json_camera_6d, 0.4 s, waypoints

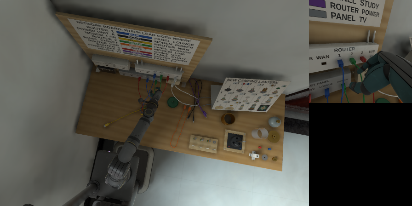R -2 -84 1164, -27 -46 85, 83 -56 -4, 14, tips 13 21 104, 13 58 105, 6 36 62. Base. Camera 1356, 1 -19 -98
{"arm": {"position": [-0.002, -0.084, 1.164], "rotation": [-0.492, -0.689, -0.533, 0.829, -0.557, -0.045], "gripper": 0.014, "thumb": [0.013, 0.021, 0.104], "index": [0.013, 0.058, 0.105], "middle": [0.006, 0.036, 0.062]}, "base": [0.000, 0.000, 0.000]}

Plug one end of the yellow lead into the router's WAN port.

{"arm": {"position": [-0.053, -0.070, 1.183], "rotation": [-0.765, -0.411, -0.496, 0.455, -0.890, 0.036], "gripper": 0.014, "thumb": [0.013, 0.021, 0.104], "index": [0.013, 0.058, 0.105], "middle": [0.006, 0.037, 0.063]}, "base": [0.000, 0.000, 0.000]}
